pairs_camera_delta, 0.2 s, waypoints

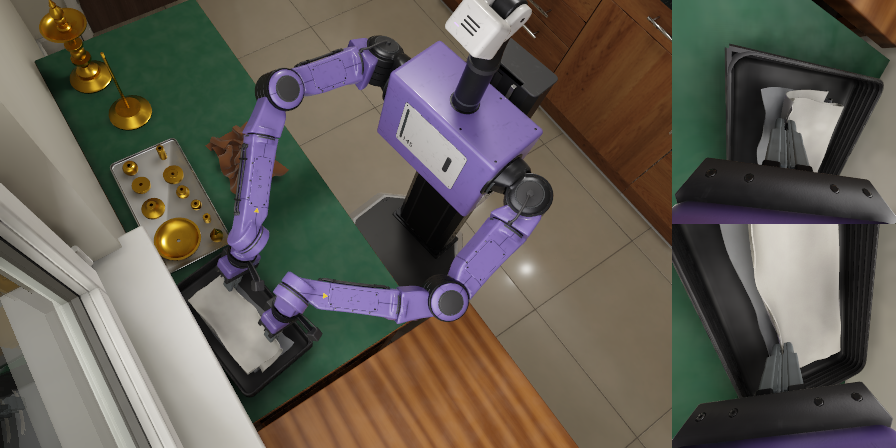R -267 151 1336, -34 59 74, -68 38 -62, 3. L -158 270 1291, -33 59 74, -68 39 -62, 3. Base. Camera 1335, 7 -41 -91

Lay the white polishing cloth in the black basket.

R: position x=+3 y=-1 z=+7 rotation rx=+0.7 ry=+0.8 rz=-0.3 grip=-3 | L: position x=+3 y=+0 z=+7 rotation rx=+0.8 ry=+0.8 rz=-0.3 grip=-3
